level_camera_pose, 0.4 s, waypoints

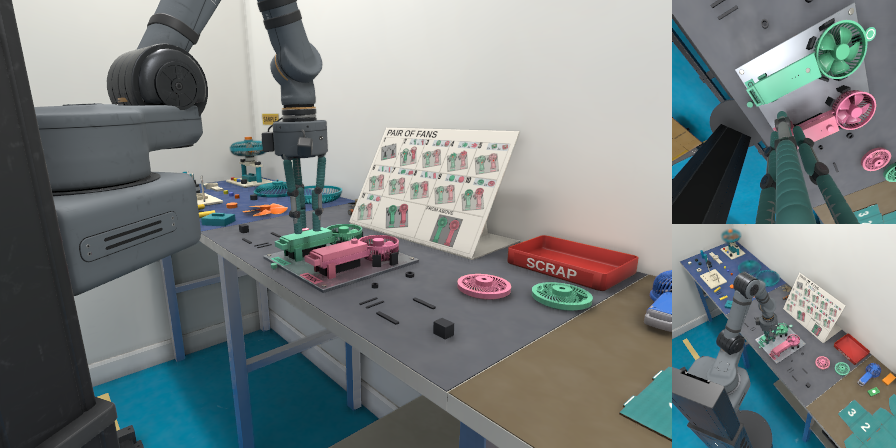R -67 224 824, 0 100 0, 62 0 78, 28. Base. Camera 319, -1 26 96, 100 3 0
R483556456500600500562500578028 B500500500

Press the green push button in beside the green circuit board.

R467563457500600500561500579028
